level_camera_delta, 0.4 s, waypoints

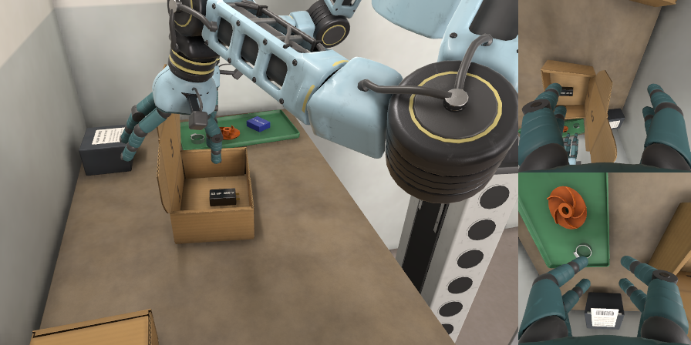R -149 443 946, -16 99 -2, 24 2 -97, 43, tips 19 -30 131, 19 29 131, -19 29 131, -19 -29 131. L -133 304 533, -32 94 15, -91 -25 -33, 112, tips 19 66 131, 19 -66 131, -19 -66 131, -19 66 131. Base. Camera 554, 0 55 83, 100 1 0

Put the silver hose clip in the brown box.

R439519544502495492501t500500500i500500500m500500500r500500500 L499500500t500500500i500500500m500500500r500500500 B500500500
